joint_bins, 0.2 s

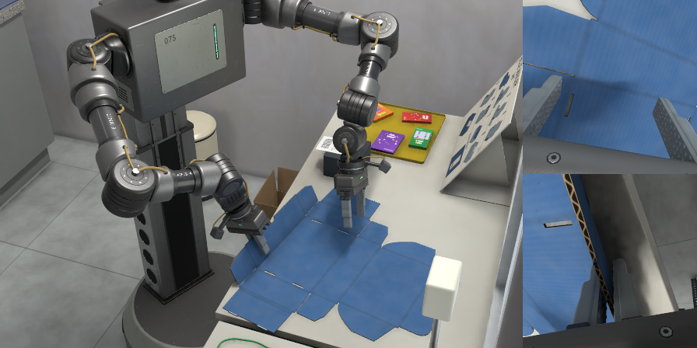R joints 71 24 -103 108 -55 -37 58, 472 -84 27, 29 25 -93, -91 -22 -34, 8. L joints 86 25 -112 94 -46 -18 -3, 593 129 79, 33 -23 -92, 33 -88 34, 90. Torso joints 810. Base. Camera 1507 -935 1252, -62 52 -59, 66 75 -4

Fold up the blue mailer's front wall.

127 129 128 128 129 127 126 0 110 164 137 124 188 144 96 216 129 128 128 128
